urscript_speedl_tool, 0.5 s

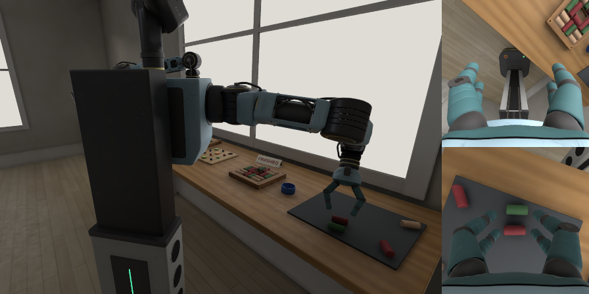R 389 413 659, -26 87 -42, -85 0 52, 56, tips 19 -36 131, 19 35 131, -19 36 131, -19 -36 131. L -117 161 997, 0 100 0, 98 0 -21, 112, tips 19 66 131, 19 -66 131, -19 -66 131, -19 66 131. Base. Camera 1283, 0 29 96, 100 0 0

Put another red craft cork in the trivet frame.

speedl(in_tool([-0.010, 0.000, 0.017, -0.02, 0.00, 0.01]), a=5) # right
rq_move(132) # right
set_thumb([0.000, 0.005, 0.000]) # right
set_index([0.000, -0.005, 0.000]) # right
set_middle([0.000, -0.004, 0.000]) # right
set_ring([0.000, 0.004, 0.000]) # right
speedl(in_tool([0.001, 0.000, 0.000, 0.00, 0.00, 0.00]), a=5) # left
rq_move(0) # left
set_thumb([0.000, 0.000, 0.000]) # left
set_index([0.000, 0.000, 0.000]) # left
set_middle([0.000, 0.000, 0.000]) # left
set_ring([0.000, 0.000, 0.000]) # left
set_base([0.000, 0.000, 0.000])
